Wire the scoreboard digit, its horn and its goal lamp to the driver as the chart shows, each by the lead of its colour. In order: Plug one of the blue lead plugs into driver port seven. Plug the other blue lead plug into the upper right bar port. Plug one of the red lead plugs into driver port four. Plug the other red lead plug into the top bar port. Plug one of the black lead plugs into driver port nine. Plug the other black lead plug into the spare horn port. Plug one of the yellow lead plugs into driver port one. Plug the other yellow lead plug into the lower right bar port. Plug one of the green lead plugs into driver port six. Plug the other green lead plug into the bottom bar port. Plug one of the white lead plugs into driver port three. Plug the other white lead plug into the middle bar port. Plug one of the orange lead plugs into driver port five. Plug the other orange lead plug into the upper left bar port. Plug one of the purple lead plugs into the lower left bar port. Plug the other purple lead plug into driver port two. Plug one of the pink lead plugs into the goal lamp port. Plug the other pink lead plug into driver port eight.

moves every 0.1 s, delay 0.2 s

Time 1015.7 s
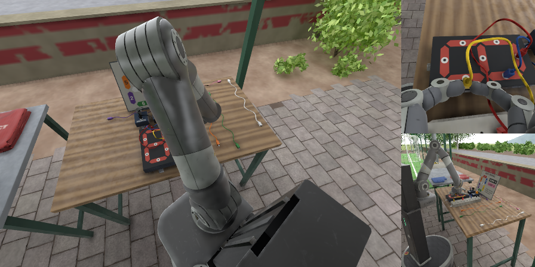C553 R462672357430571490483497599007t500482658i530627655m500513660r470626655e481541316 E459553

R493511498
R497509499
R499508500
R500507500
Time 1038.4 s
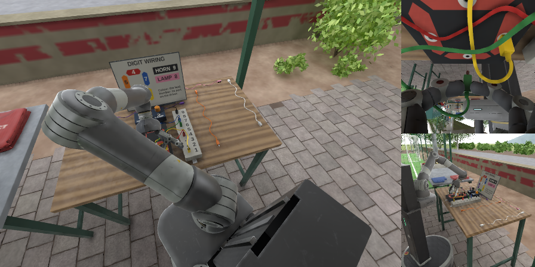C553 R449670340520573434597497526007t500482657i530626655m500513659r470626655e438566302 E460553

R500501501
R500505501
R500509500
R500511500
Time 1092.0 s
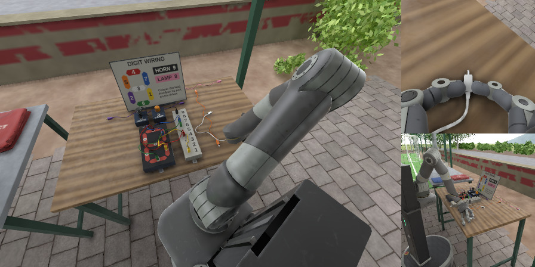C553 R567692391539572557588489454007t500484656i530626656m500514661r470627655e567553316 E459553

R492471485503513504500e467471484
R493471486505521508500e460471485
R492470487507526509500e457473484
R491468486508528509500
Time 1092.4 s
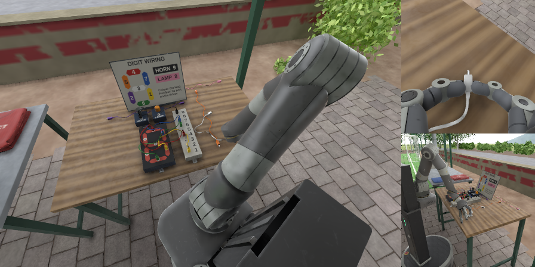C553 R565682385543572554581495441007t500484656i530626656m500514661r470627655e551541310 E460553

R492468486510529508500
R493468487511529507500
R493467488511529506500
R495466489511529505500
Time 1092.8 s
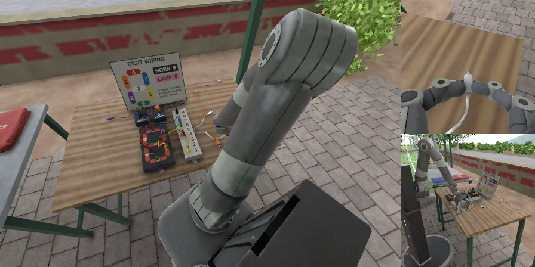C553 R562668379555571544549515414007t500484656i530626656m500514661r470627655e534532301 E459553

R497467492511530504500
R498469495511530504500
R502473500511529505500
R506476506511529507500e505501502
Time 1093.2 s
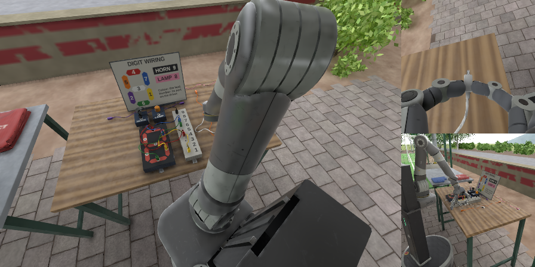C553 R560653374566569529505534406007t500484656i530626656m500514661r470627655e521528293 E459553

R509482512512529508500e516504510
R510488515512528507500
R504491515513527506500
R496492513515526505500
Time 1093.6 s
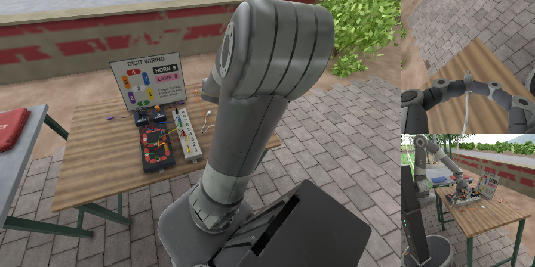C553 R563643377568573511461549422007t500484656i530626656m500514661r470627655e526529296 E459553

R489494506516526504500
R484497500517526502500
R482499497517526500500
R482499496517526498500e502503510
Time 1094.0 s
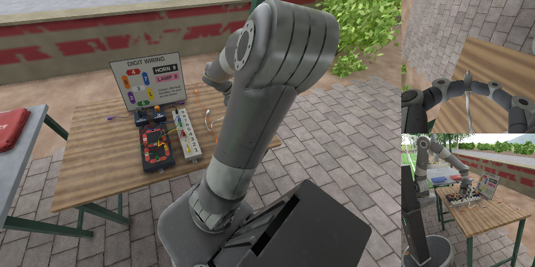C553 R560641381565576502431559458007t500484656i530626656m500514661r470627655e529531301 E459553

R482500495516526496500
R481501495516526495500
R479502496515526493500
R478502495514526491500
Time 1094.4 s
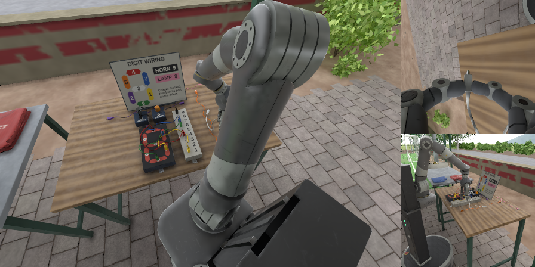C553 R552640379567574494426567504007t500484656i530626656m500514661r470627655e529532307 E459553

R477502496513526490500
R475502497512527489500e498517537
R472503497510527489500
R469504496510528490500
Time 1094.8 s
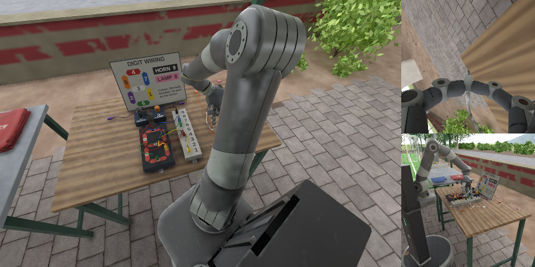C553 R542641377572566481447571547007t500484656i530626656m500514661r470627655e528538320 E459553

R464504495511528492500
R459504494513527495500
R454505494516525496500e496511514
R452506493519524497500
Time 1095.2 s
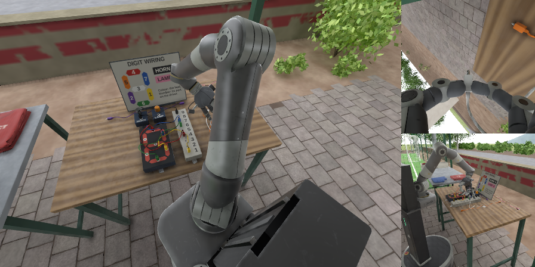C553 R527643374569562462483565574007t500484656i530626656m500514661r470627655e523546333 E460553

R452508493519524496500
R452510494518525494500
R453516495517525492500
R457521495517524491500e490517520
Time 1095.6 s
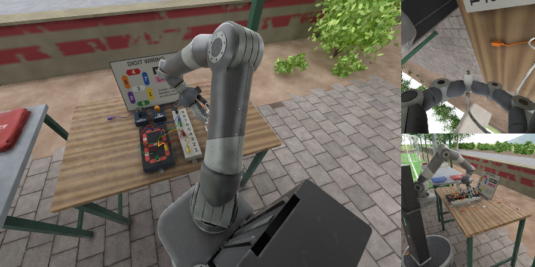C553 R505645372558569456519541589007t500484656i530626656m500514661r470627655e520549338 E459553

R464526495515523490500
R473530497512522490500
R482531498510519490500
R489529499508515492500
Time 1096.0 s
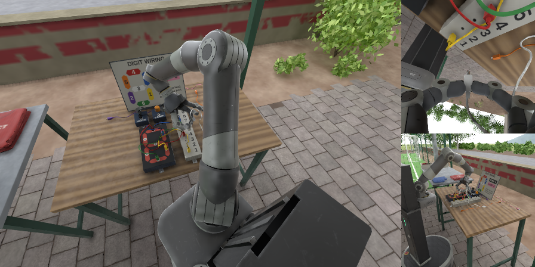C553 R487656369553571452556514582007t500484656i530626656m500514661r470627655e514558348 E459553

R494525500506511494500e499517514
R498520500504507497500
R500511500502503499500
hold
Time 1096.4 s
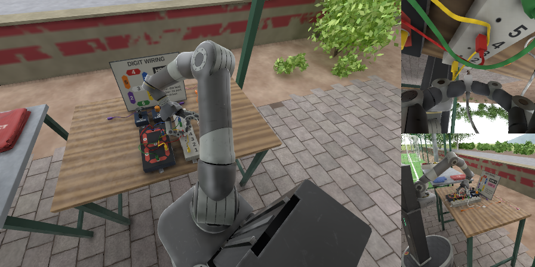C553 R482668369551569449573498569007t500484656i530626656m500514661r470627655e512566354 E459553

hold
R500500501
R500501501
R500505500
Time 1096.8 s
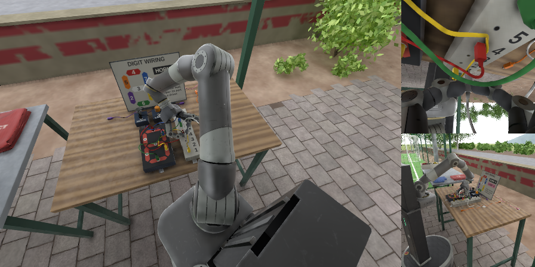C553 R482670369550569449574496568007t500484656i530626656m500514661r470627655e512567354 E460553

R500508500
R500510500
R500511500500501500500
R500510500
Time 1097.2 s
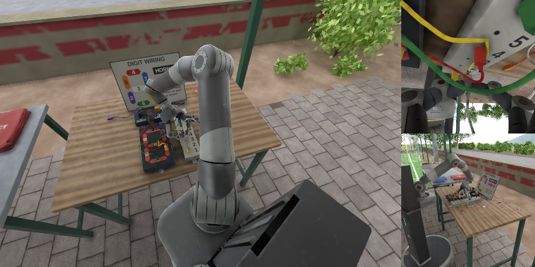C553 R482673369550570449574497568007t500484656i530626656m500514661r470627655e512568356 E459553

R500508501
R500507500
R500507499
R500507499
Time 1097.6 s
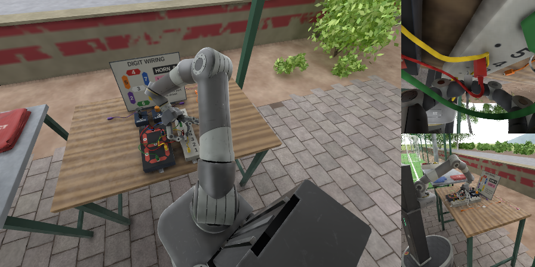C553 R482677369550569448574497567007t500484656i530626656m500514661r470627655e511571357 E459553

R500507500
R501508500e503507504
R501509500
R501507500
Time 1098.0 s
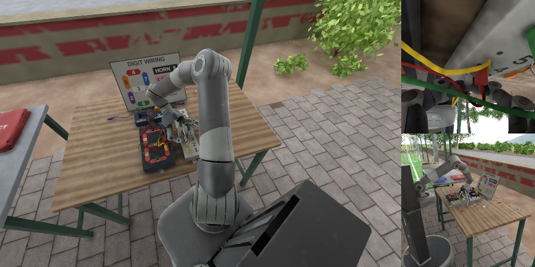C553 R482679369550570449574496567007t500484656i530626656m500514661r470627655e512572359 E459553

R501505500
hold
hold
R500503500t500490502i500499501m500501497r500498502
R500501501t500488503i500498502m500511499
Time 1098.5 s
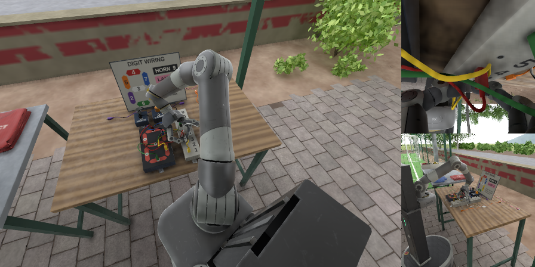C553 R482680369550570449574496567007t500484656i530626656m500514660r470627655e512573359 E459553

R500500500t500487503m500513499
R499498501t500492502m500513500
R497488506t500499500m500503501
R497477512499498500500m500498501
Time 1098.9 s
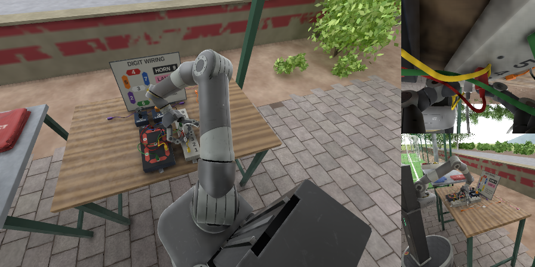C553 R482680369550570449574496567029t500473658i530624657m500526659r470625657e512572358 E460553

R506472519499490500500t500503500m500496501
R517473523500480499500t500502500i500501499e492482487
R526483523501473499500e498481486
R532493520501470499500e503481485
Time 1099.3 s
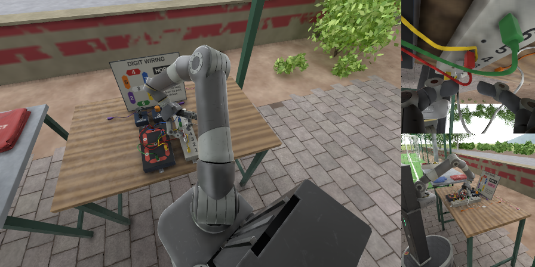C553 R485669377557570457563497578026t500474658i530624657m500524660r470625657e509566354 E459553

R532498521501469499500e506481485
R528500523502468499500e508482485
R523500525502468500500e510482484
R519500526502468500500e513483483
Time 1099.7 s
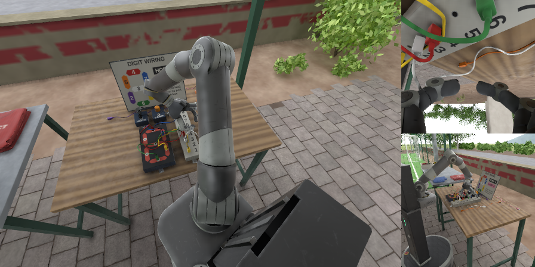C553 R499667388571570489520495598025t500475658i530625657m500523660r470625657e511558347 E459553

R517500527502468500500e515484483
R515500529502468501500e518484482
R514500532502468501500e521485482
R513501533502468502500e523488483
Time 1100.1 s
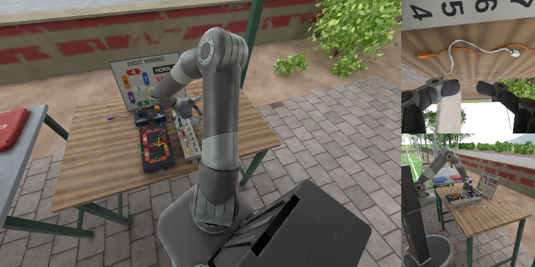C553 R507667401567570525471493596025t500475658i530625657m500523660r470625657e518551340 E459553

R512503533501470502500e525491485
R512504532501473502500e525495488
R511507531501476502500e524500493
R511510528501480502500
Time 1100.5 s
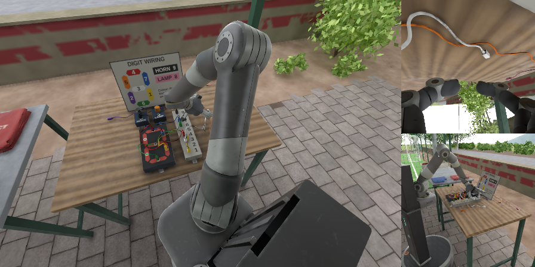C553 R512668417547570553432491573025t500475658i530625657m500523660r470625657e528547334 E459553

R509513522501487501500
R507514515501493501500
R503509508
hold
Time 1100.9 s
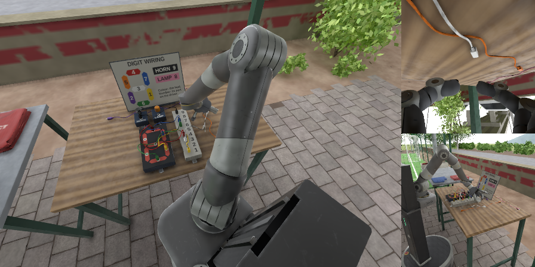C553 R516673427534571562418490557025t500475658i530625657m500523660r470625657e535550335 E459553

hold
hold
hold
R500505503500497500500
R499511506500493500500
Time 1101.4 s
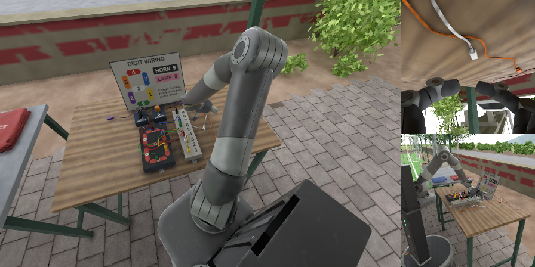C553 R516674427534570562418489556025t500475658i530625657m500523660r470625657e535550335 E459553

R500517508500486500500
R500520509500480500500
R500522508500483501500
R499522508500488501500
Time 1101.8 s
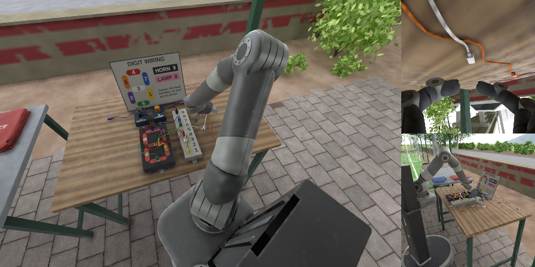C553 R516679430524571567410490543025t500475658i530625657m500523660r470625657e541554338 E460553

R499520507
R500517505501498500500
R499513503
R499509501
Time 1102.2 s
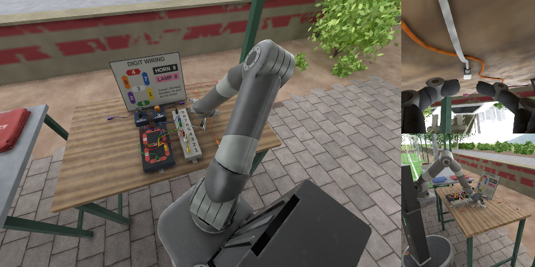C553 R515689434513571570405489529025t500475658i530625657m500523660r470625657e546562343 E459553

R500505500
hold
Ri500499501
hold
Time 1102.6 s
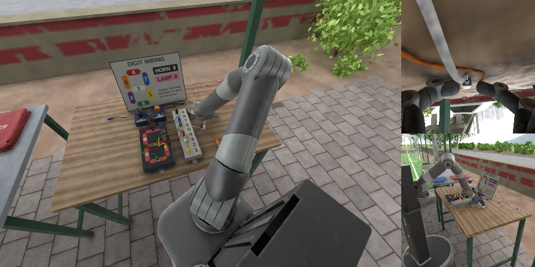C553 R515692435513570570405489528024t500475657i530626656m500523660r470625657e547564344 E459553

Rt500502501m500496500
Rt500504501i500499501m500495500
Rm500495500
Rt500504500m500495500
Rt500503500m500495500
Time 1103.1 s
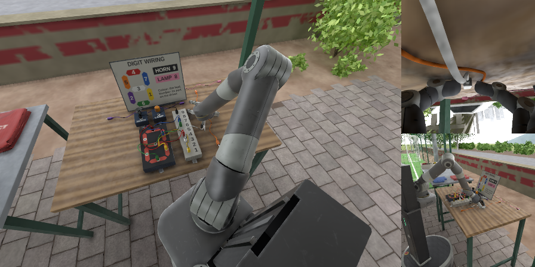C553 R515692434513570570405489528017t500478658i530626656m500519660r470625657e547564344 E459553

Rt500503500m500495500
Rt500503501m500495500
Rt500502499i500498502m500493497r500499501
Rt500511493i500494505m500480486r500494505
Rt500519487i500493506m500468475r500493506
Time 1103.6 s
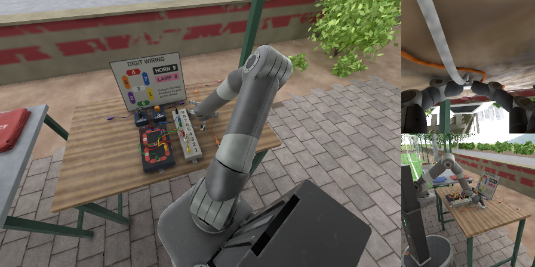C553 R515692434513570570405489528010t500481658i530625656m500515661r470625657e547564344 E459553

Rt500522485i500493506m500466472r500493506
Rt500523486i500493506m500465474r500492506
Ri500493506r500492506
Ri500493506m500465473r500492506
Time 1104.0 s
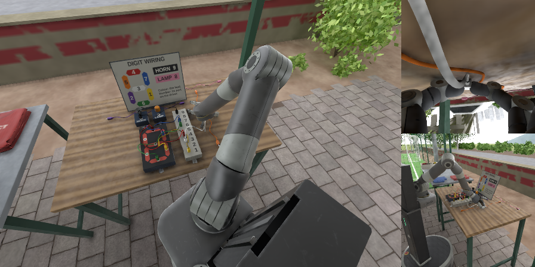C553 R515692434512570570405488528007t500482656i530624658m500513659r470618663e548564344 E459553

Rt500522485i500492506r500492505
Ri500504496r500508494
Ri500507493r500517487
Ri500509491
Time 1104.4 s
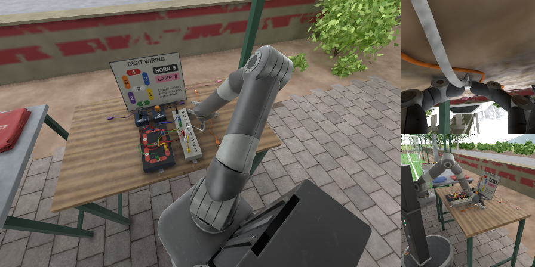C553 R515692434512570570405487528007t500482657i530622659m500513659r470608670e548564344 E459553

Ri500505495
Ri500500501
Ri500497504
Ri500496504
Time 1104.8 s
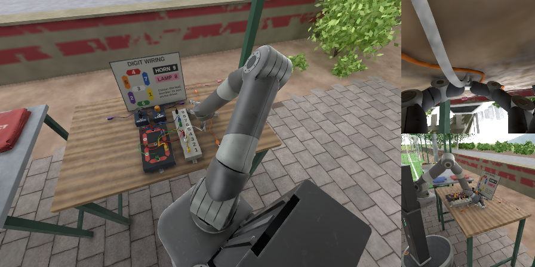C553 R515692434512570570405489528007t500482657i530630651m500513659r470625656e547564344 E459553

hold
hold
hold
R499491494
R497479487498500500500e497480483
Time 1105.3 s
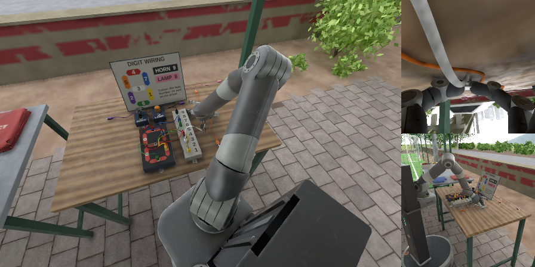C553 R515692434513570570405489528007t500482657i530627655m500513659r470626656e547564344 E459553

R494469483495499501500
R492466481492497502500
R490468482491496502500i500503498
R491473485491497502500i500503497e481472471
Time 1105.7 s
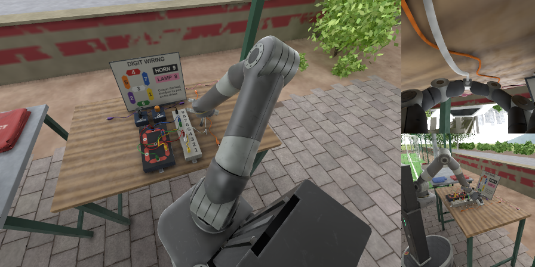C553 R512680427510575565404489527007t500482657i530623658m500513660r470626656e543551333 E459553

R492478489491498502500e489481476
R492479490492498502500e498487480
R492479489492497502500i500502498e506491482
R491478489491497502500e515497485
